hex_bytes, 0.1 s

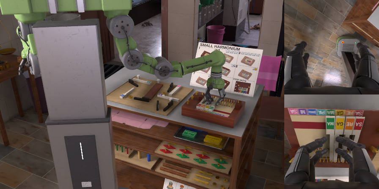R 373 845 1558, 0 100 0, -88 0 47, 21, tips 18 -19 147, 18 18 146, -18 17 146, -18 -19 147. L -668 704 1734, 0 100 0, 100 0 2, 126, tips 18 74 147, 18 -74 147, -18 -74 147, -18 74 147. Base. Camera 1715, -2 45 89, 100 4 0

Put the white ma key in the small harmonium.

800800800800800800CAA800800800800813800800800800800800800800800800800800800000800800800800800800800800800800800800800800800
